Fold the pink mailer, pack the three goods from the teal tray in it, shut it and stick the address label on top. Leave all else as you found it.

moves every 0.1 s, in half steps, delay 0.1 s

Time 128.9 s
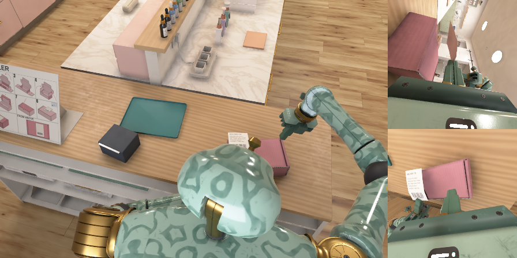C550 R574713419469595506595531501000e617668347 L541720409555500583500400500000e439725347

L589502494499492501500
L562502497500494500500
L531500499
hold
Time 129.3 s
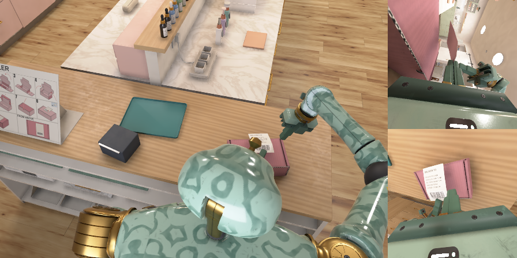C550 R574713419469595506595531501000e617668347 L560721408549500587500400500000e462725344

L501500499
hold
R499500501500500500516
R487510509503500492500 L500506494497500500500
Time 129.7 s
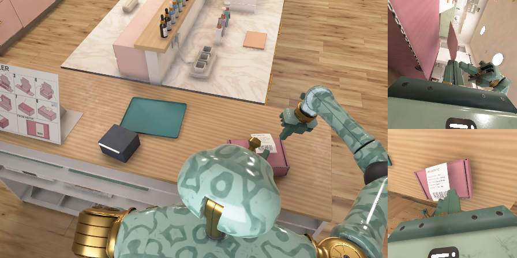C550 R574713419469595506595531501000e617668347 L562721408549500587500400500000e464725344

R472524520505500482500 L501516489492500500500
R462532527505500476500 L499522487490500501500
R459536532507502472509 L501522486492500500500
R460538534507502472500 L502522487490500498500
